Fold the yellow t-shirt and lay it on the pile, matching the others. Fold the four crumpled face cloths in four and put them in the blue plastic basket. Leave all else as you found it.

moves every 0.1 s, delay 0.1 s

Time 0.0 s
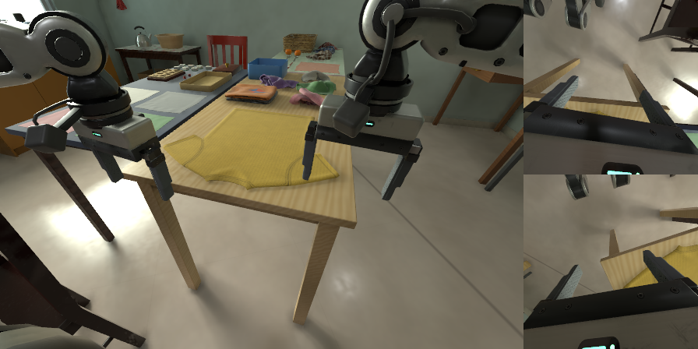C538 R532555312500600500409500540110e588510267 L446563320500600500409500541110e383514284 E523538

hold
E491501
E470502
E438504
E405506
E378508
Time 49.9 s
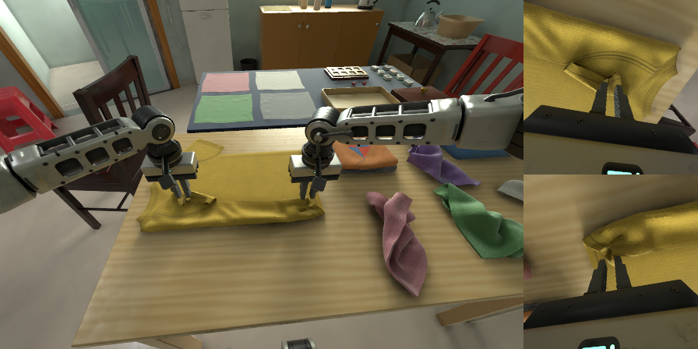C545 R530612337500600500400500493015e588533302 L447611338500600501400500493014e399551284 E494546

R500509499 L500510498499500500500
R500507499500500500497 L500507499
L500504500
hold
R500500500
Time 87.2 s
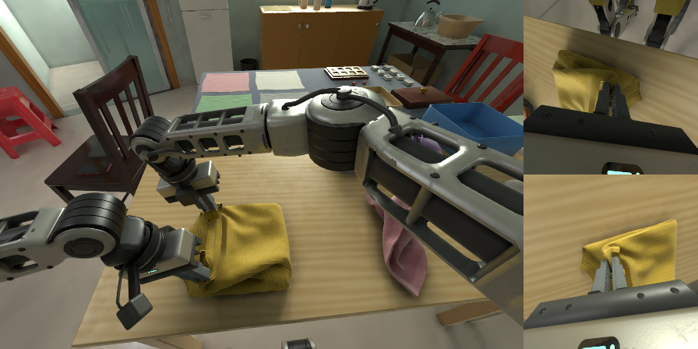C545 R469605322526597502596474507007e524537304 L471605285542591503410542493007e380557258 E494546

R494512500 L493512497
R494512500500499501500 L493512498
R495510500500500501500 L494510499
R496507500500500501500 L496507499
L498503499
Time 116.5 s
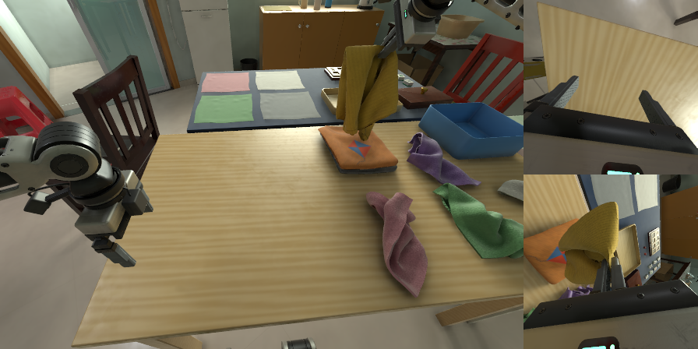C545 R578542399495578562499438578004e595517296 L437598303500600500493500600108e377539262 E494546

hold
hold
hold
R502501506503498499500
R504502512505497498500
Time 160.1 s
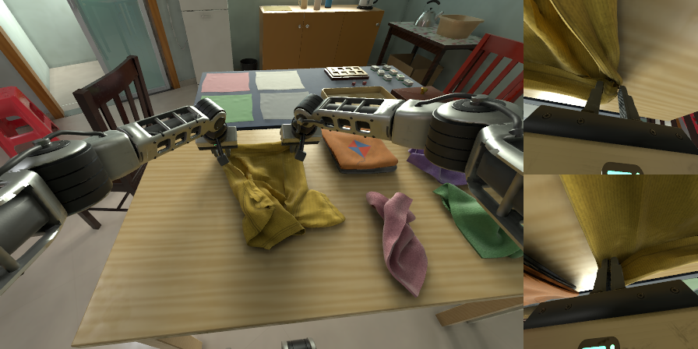C545 R527612388497590544400500493015e570541308 L468612383497590544400500493028e434549298 E494546

R500482498498500500500 L500482499497500500500e499488502
R501480498497500499500 L500479498496500500500e500487503
R500482497496500499500 L501482497496500499500
R500486496496500500500 L501486496496500500500
R502492493496500500500 L502492493496500500500
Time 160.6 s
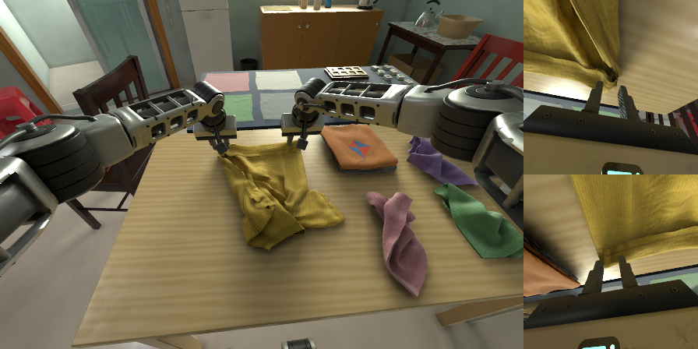C545 R527603387498592539400500493028e570536308 L468603382497592539400500493028e433544299 E494546

R503495490495501500496 L504495489496499499496
R505497484495502500500 L505498482495498499500
R507498478495502500493 L508498475495498499493
R509498472494503500500 L511498468494498499500
R510498469493503500495 L512498464494498499495
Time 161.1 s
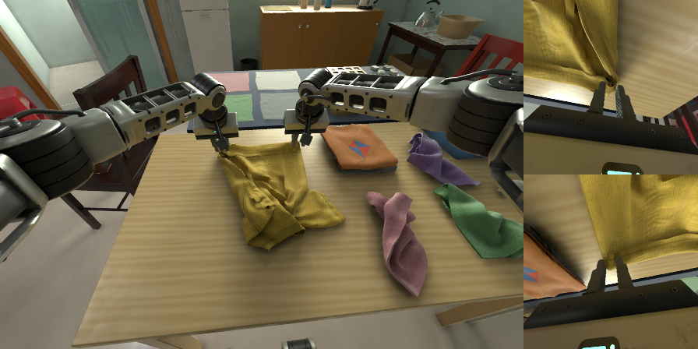C545 R529600379498595531400500495019e575534307 L471600374498595531400501491019e429543299 E494546

R511498466493503500500e523491492 L514499461493498499500e486499496
R512499463493503500486 L516499458493497499486e489499497
R513499461493504500500 L517498456493497499500e491502497
R513499461493504500500 L517499455493497499500e492502497
R513500461493504500500 L517500455493497499500
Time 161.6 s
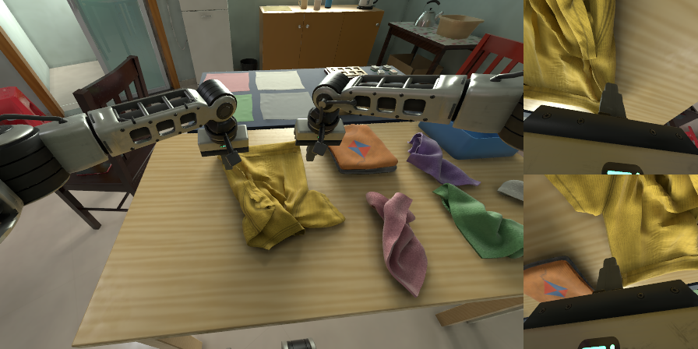C545 R535599360499598520400499501000e588530302 L478599352498598520401501486000e422544297 E494546

R513499462494504500500 L516499457494497499500
R512499464494503500500 L516499459494497498500
R511500467494503500500 L515500462494498499500
R510500471495503500500 L513500468495498499500
R509501475496502500500 L512501472496498499500
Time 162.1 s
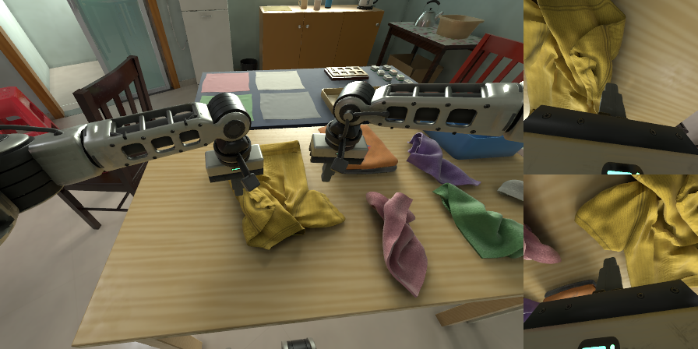C545 R541599340500600509400499508000e599529295 L486599329499600509402501481000e420546296 E494546

R507504478496502500500 L511505476496498500500
R507510480496502500500 L511510478496498500500
R507516483497502500500 L510515481497498499500e505508499
R506519485497502500500 L509520483497498499500e504510498
R504520488 L506521487e504510498
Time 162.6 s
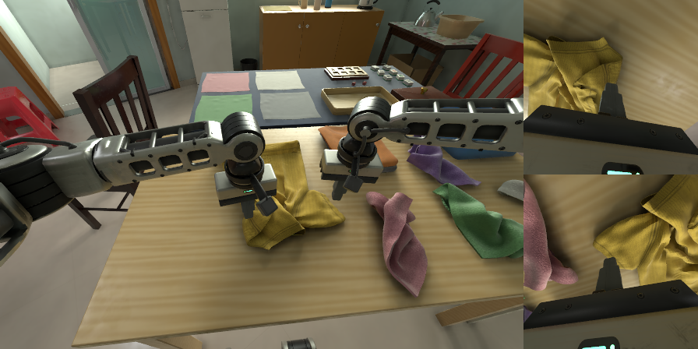C545 R546603328500600502401500512000e605531290 L492603316500600502403501477000e422550296 E494546

R503520491499501500500 L504519491
R501517495 L502515495499500500500
R501514499 L501513498
R500513500 L500512500
R500512501 L500510501
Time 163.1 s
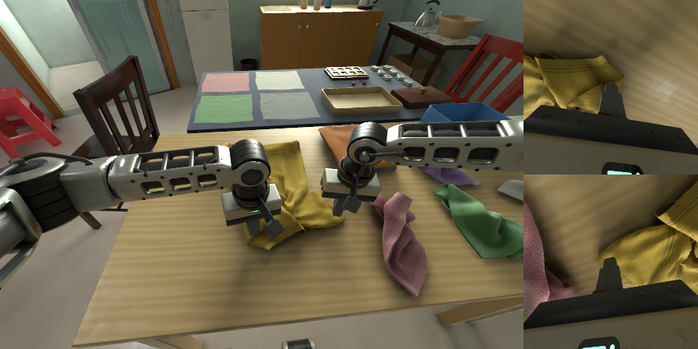C545 R547613324500600500401500514000e606535289 L494612312500600500403500476000e424555294 E494546

R500510501 L500508500
R500507500 L500506500
hold
R500501500
hold
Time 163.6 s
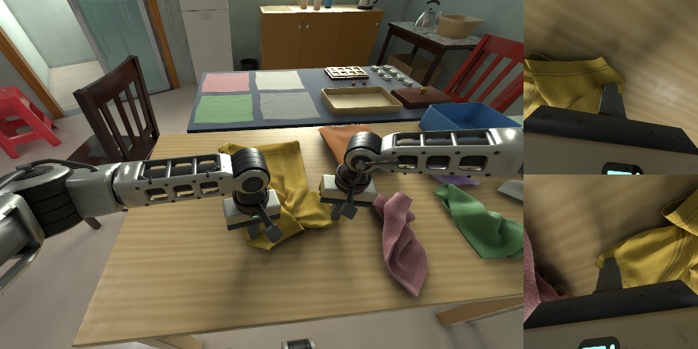C545 R547617324500600500401500514000e605537289 L494616312500600500403500476000e424557294 E494546

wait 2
R500502500 L500502500
L499503500
R500502499499499500500 L498503498
R501503498499498500500 L495502496500501500500
R502502496500496500500 L491502492500503500500
R503502493500495500500 L488502488500504501500
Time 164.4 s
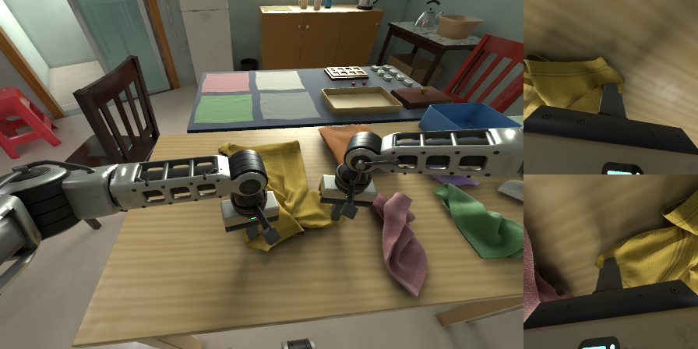C545 R547617324500600500401500512000e605537289 L493616311501600500403501477000e423557294 E494546

R504502492500494500500e503498497 L485502484500505501500
R504502491499493499500e504496497 L483502482499505500500
R504502490499492499500 L482502481499506500500
R504502489500491500500 L481502480499506501500
R504502488500492500500 L481502479499506501500
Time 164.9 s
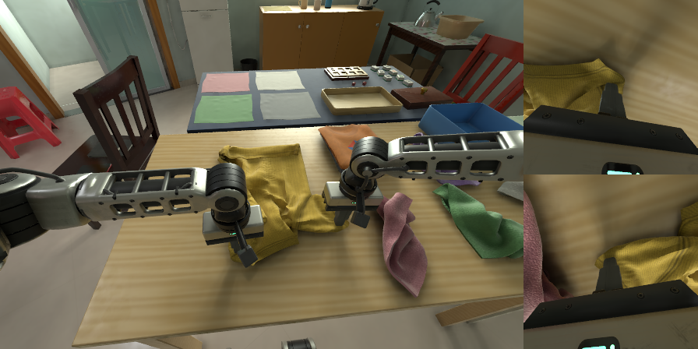C545 R549617320500600500400500499000e607535287 L485617302500600501401501487000e414557290 E494546

R504502488499492500500 L483502479499506500500
R503502488499493500500 L485502480499506500500
R503502488499494500500 L487502481500505500500
R502502488499494500500 L490502481500504501500
R502502487500494500500 L492502481499504501500
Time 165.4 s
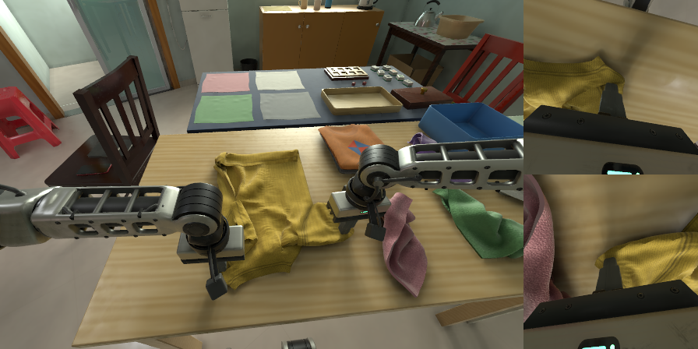C545 R550617314500600500401500486000e610535284 L477617292501600501400501496000e405557286 E494546

R502502485500495500500 L492502480499504500500
R502502483499496499500 L492502479499504500500e492499495
R502502483499496499500 L493502480499503500500
R502502483499495500500 L494502481499503501500
R502502484499496500500 L495502481499503501500
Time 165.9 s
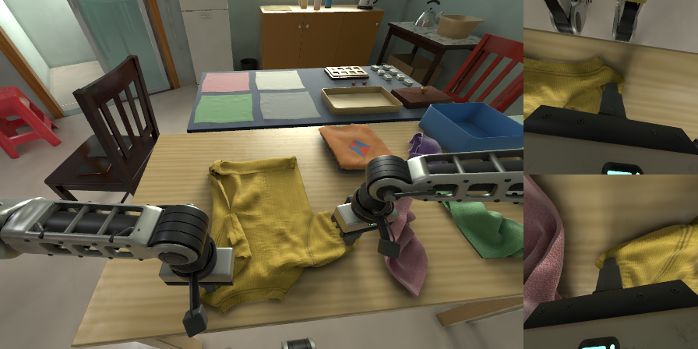C545 R551617306500600500403500477000e612535281 L473616283501600501400501503000e401556283 E494546

R502502486500497500500 L496502483499503500500
R501502488500497500500 L497502487
R501502491 L498502490500501500500
R501502494 L498502494
hold
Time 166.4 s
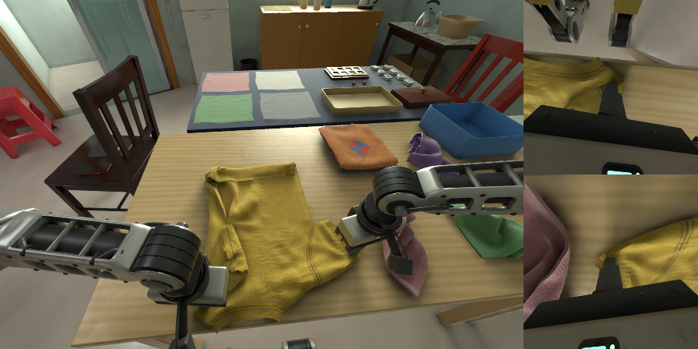C545 R551617301500600501404500472000e614535278 L471616276500600501400500506000e399557281 E494546

hold
hold
R499493499 L500492500
R498484499499501500500 L500482502499499501500
R495479500500502500500e499490502 L501478505499498500500
R493480499500503500500 L501479507500498500514
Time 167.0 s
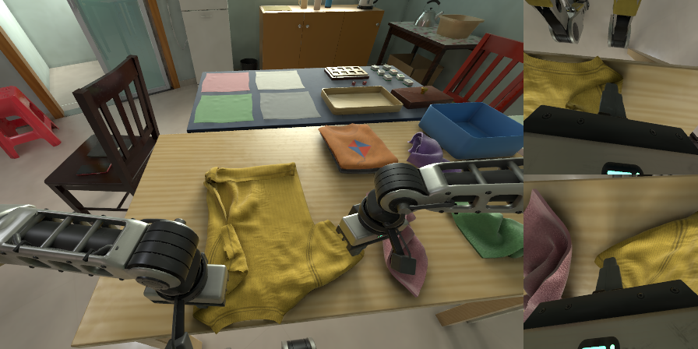C545 R550613300500600500404500473000e615534278 L471612276500600500400500506000e399556282 E494546

R489486499500503500500 L501485512500497500500
R486493498499503500500 L502491517500497500508
R480497497499503500500 L502495525500498500500
R475498497500504500500 L503497532500498500517
R470499496500505500500 L504498539500497500500e506491508
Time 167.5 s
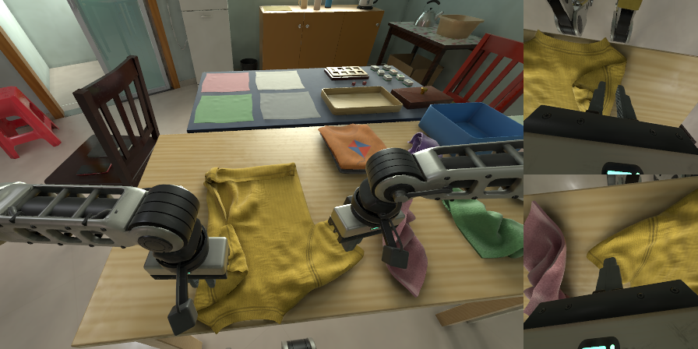C545 R543607299500600500402500478000e611532283 L472605284500600500400500501020e400552284 E494546

R466500495500505500500 L504498543500497500520
R464499494500504500500 L504498547500497500500
R463499494500504500500 L504498548500498500517
R464499494500504500500e465503523 L504498548501498500500
R466500495500504500500e466501520 L504499546501498500512
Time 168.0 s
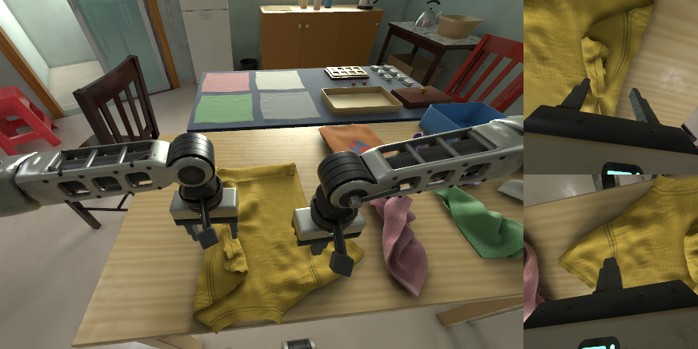C545 R525606297500600500401500487000e595535298 L474604308500600499400500496074e405548289 E494546

R469500495500503500500 L504500541501498500500
R473500496500502501500 L503500536501498500504
R478501497500502501500 L502500529
R483502498 L502502523
R487505499 L502505518
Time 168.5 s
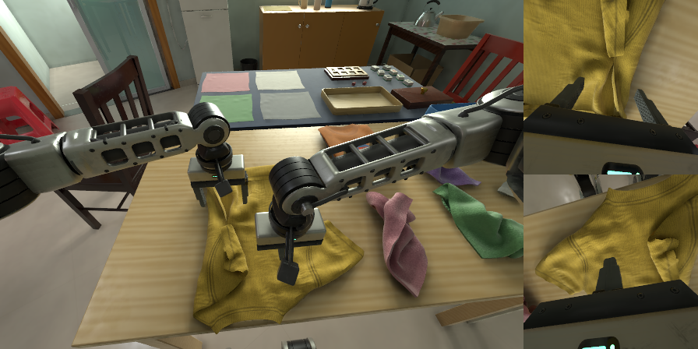C545 R509607295500600500400500492000e579537306 L477604329500600500400500493090e414547294 E494546

R490508499 L501509515
R491512499 L501513512
R492514499 L501515511
R493515500 L501515510
R494515500 L501515508
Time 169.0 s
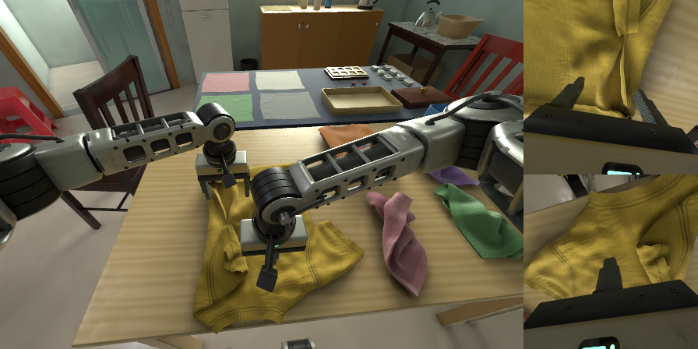C545 R503612294500600500400500493000e572540307 L477609337500600500400500493090e419549295 E494546

R496513499 L501514506
R498510499 L500510504
R499505500 L500505502
L500502500
hold
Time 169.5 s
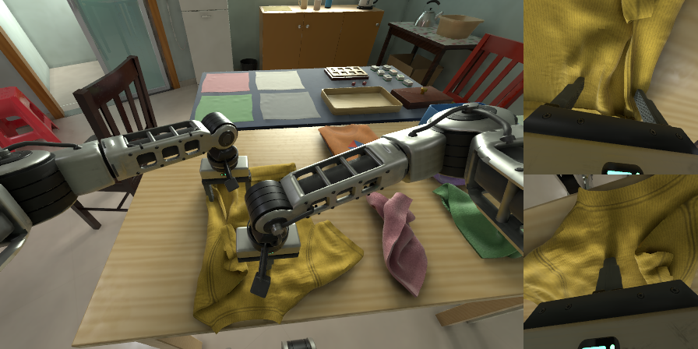C545 R501617294500600500400500493000e570544308 L478615340500600500400500493090e422551295 E494546

hold
L499500504
L499500509
L499500513e508495504
L499500516
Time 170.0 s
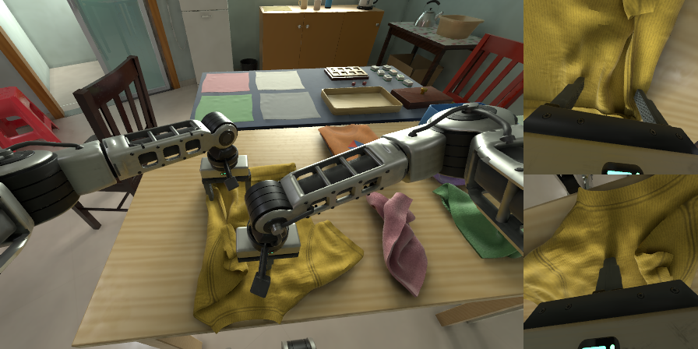C545 R501617294500600500400500493000e570544308 L477615342500600500400500493090e423551296 E494546

L498500518
L498501519
L498501519
L498500518
L498500516
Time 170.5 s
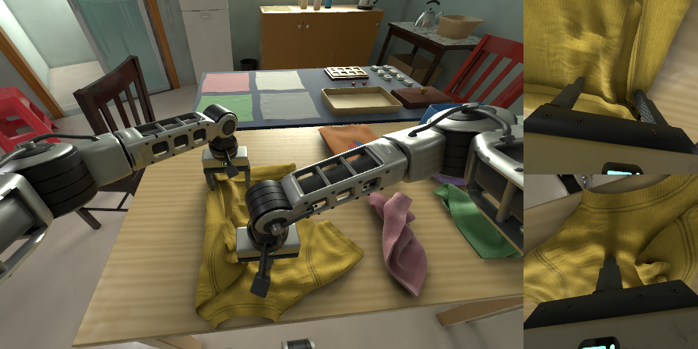C545 R501617294500600500400500493000e570544308 L477616351500600500400500493090e430550298 E494546

L498500515501500500500
L498500514502500500500
L498500514503500500500
L498500515504500500500
L499500514505500501500
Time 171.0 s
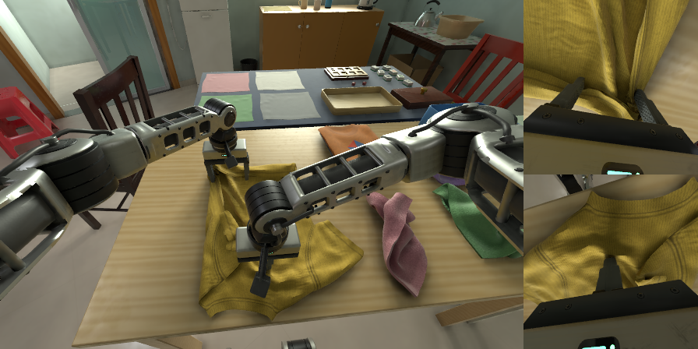C545 R501617294500600500400500493000e570544308 L476616359500600502400500493090e437549299 E494546

L499500514505500501500
L499500514505500500500
L499500514505500500500
L498500514505500501500
L498500514506500501500
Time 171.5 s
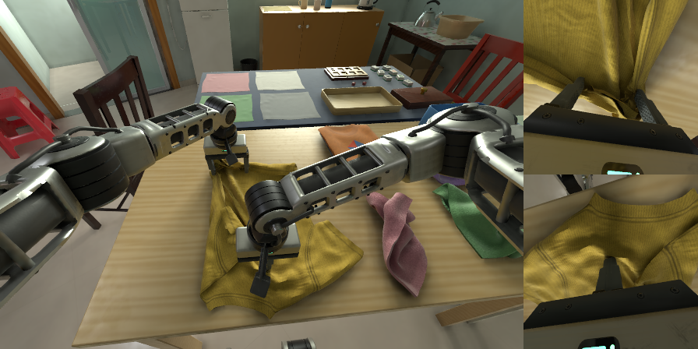C545 R501617294500600500400500493000e570544308 L475616367499599511400500493090e440549299 E494546

L499500514507500500500
L499500515508500500500
L498500516508501501500
L498500517509500501500
L498501517509500501500
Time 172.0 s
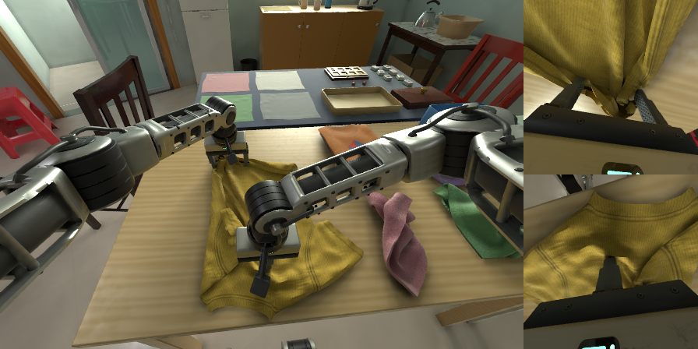C545 R501617294500600500400500493000e570544308 L475615375498597524400500493090e442549299 E494546

L499501515509500501500
L499500514509500501500
L498500512508500500500
L499500510506500500500
L499500507504500501500
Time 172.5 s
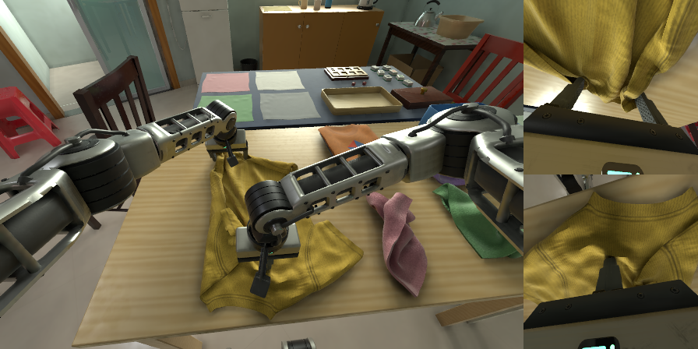C545 R501617294500600500400500493000e570544308 L474615383497592539400500493090e442550299 E494546

L500499505503500501500
L499493502
L500485499e490489503
L499477498
L500473498
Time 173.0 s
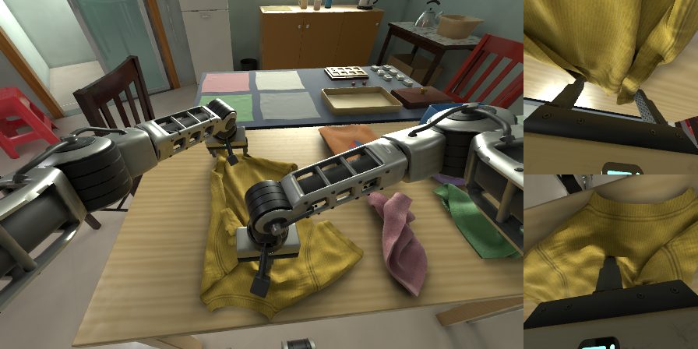C545 R501617294500600500400500493000e570544308 L474612384497590544400500493090e441548299 E494546

L500474498
L500479498
L499488499
hold
L500500501
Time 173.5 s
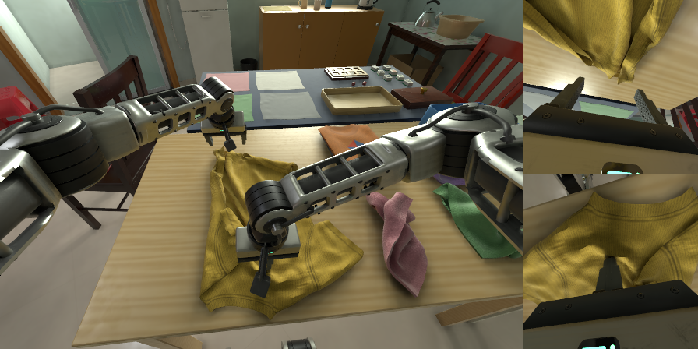C545 R501617294500600500400500493000e570544308 L474600383497590544400500493090e435542300 E494546

hold
R500501500 L500500499500500500494
R502492502 L500500490499500499500
R504483504 L500501480497500499490
R505478506 L500501472496500500500
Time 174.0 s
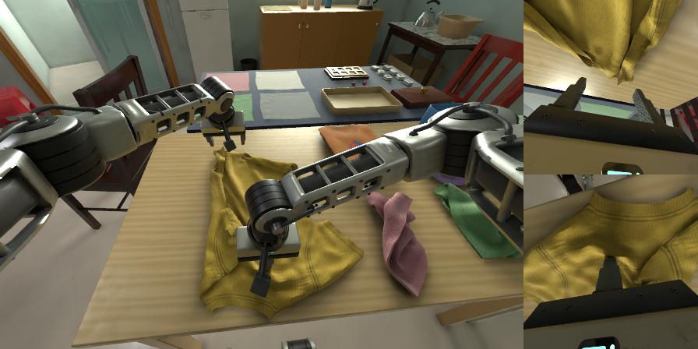C545 R502616294500600500400500493000e570543307 L474600382497590543400500493084e433542300 E494546

R506479508500500500514 L501500467496500500489e477497496
R506486511 L500501462495500500500e476496495
R506493514 L500501458494500499488e475498493
R506497518 L500501455493500499500e476500492
R507498522500500500508 L500501452493500499488e478500492
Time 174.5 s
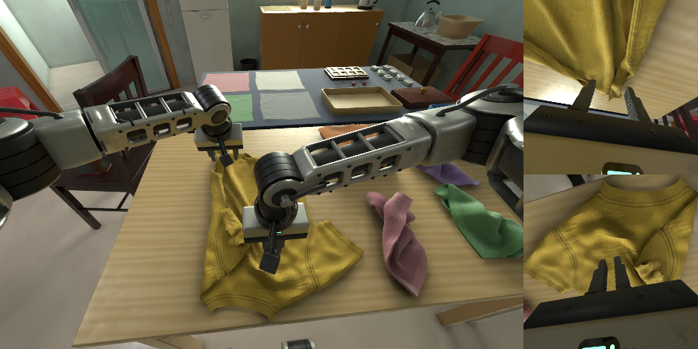C545 R505607299500600500400500493014e575537307 L473600363498593536400500493051e420541297 E494546

R508498526 L501502450493500500500e481500492
R507498529500500500513 L501502449493500500488e483501492
R507498531 L500502449492500499500e483503491
R507498532500500500513 L500502449492500499489e486503492
R506498533 L501502450493500500500e488502493
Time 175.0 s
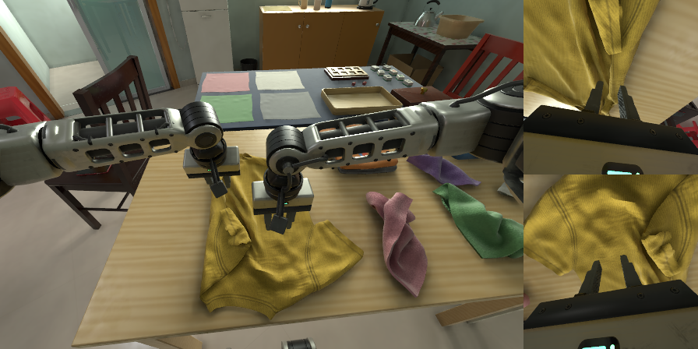C545 R509606314500600499400500493035e579535306 L473601336498597524400500493027e409541292 E494546

R506499533501500500511 L501502451493500500483e489503493
R506500532 L500502453493500499500e490504493
R505500530500500500508 L500503456493500499500e492504494
R505500528 L500503460494500500500
R504499525500500500503 L500502464495500500500
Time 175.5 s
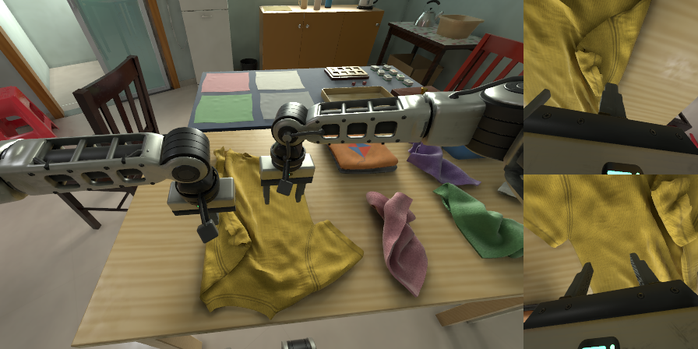C545 R513605331500600500400500493067e579535306 L473601310499599512400500493000e403543289 E494546

R503500521 L499502470495500500500
R502500517 L500503475496500500500
R501503514 L500506478497500500500
R501506511 L499510480497500499500
R501511510 L499515483497500499500
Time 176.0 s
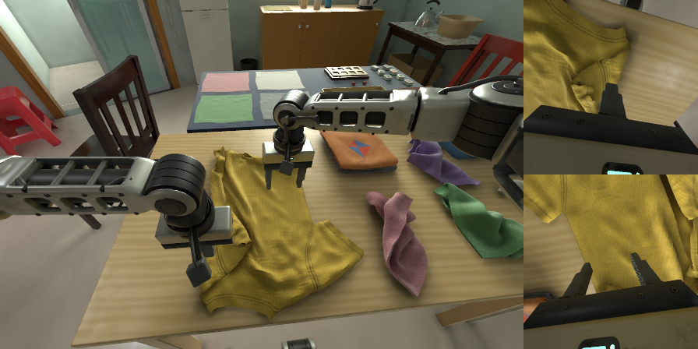C545 R514605342500600499400500493070e575535307 L472603294499600505400500493000e401546287 E494546

R501515509 L500519484498500500500
R501517508 L500521485498500500500
R500516507 L499521488498500500500
R500513505 L499518491
R500510503 L500513494499500500500e500505498
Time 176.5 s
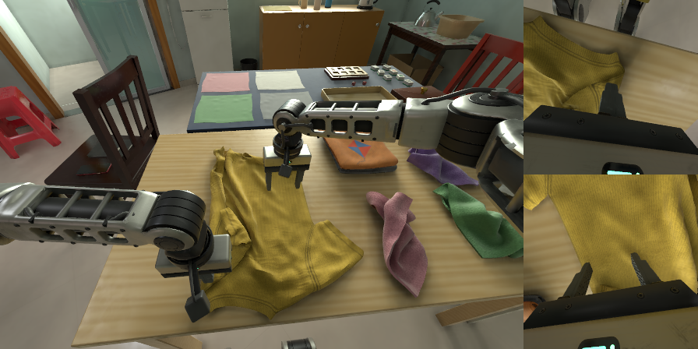C545 R515613347500600499400500493070e572539308 L472613286500600501400500493000e400552284 E494546

R500505501 L500507497
R500502500
hold
hold
R500500503 L500502498
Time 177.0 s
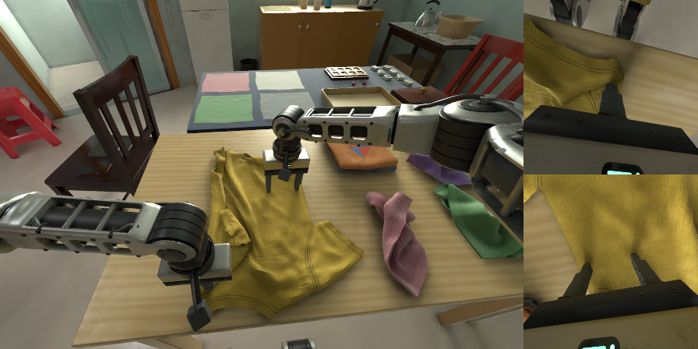C545 R515616348500600500400500493070e571541308 L472617285500600500400500493000e400553283 E494546

R499500507 L500502496
R499500510 L500502494
R499500512 L500502493
R499500514 L500502492
R499500516 L499502491
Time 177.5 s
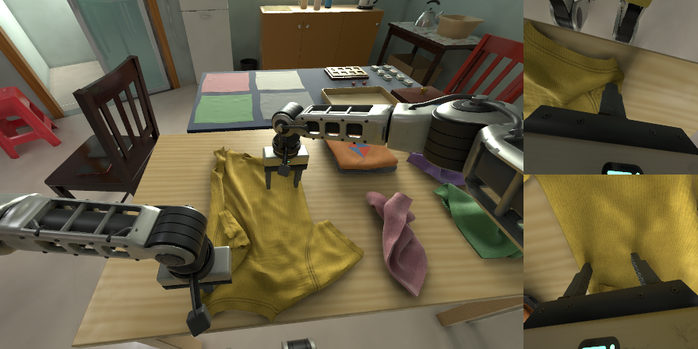C545 R515616352500600499400500493070e569542308 L472616283500600500400500493000e400554283 E494546

R499500516 L499502490
R499500515 L500502491
R499500514501500500500 L500501492
R499500513503500500500 L500502492
R499500514504500500500 L500502494
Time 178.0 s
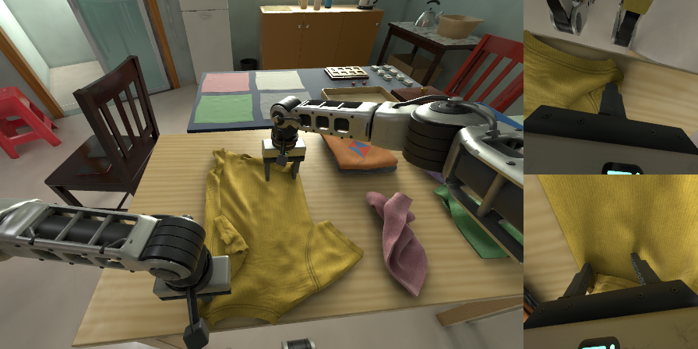C545 R514616360500600500400500493070e562543309 L472616279500600500400500493000e400555283 E494546

R500499514505500500500 L500501495
R499499514506500500500
R499499514507500500500
R499499514507500501500
R500499514507500501500
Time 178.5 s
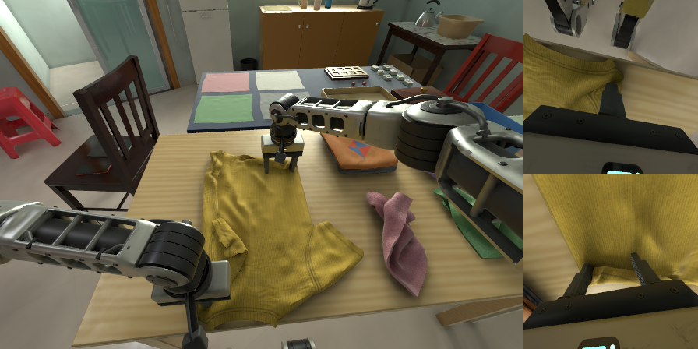C545 R514616367500600509400500493070e560543309 L472616277500600500400500493000e400556283 E494546

R500500514507500501500
R499500514507500501500 L499502499
R499500514506500500500
R499500514506500500500
R499500515507500501500
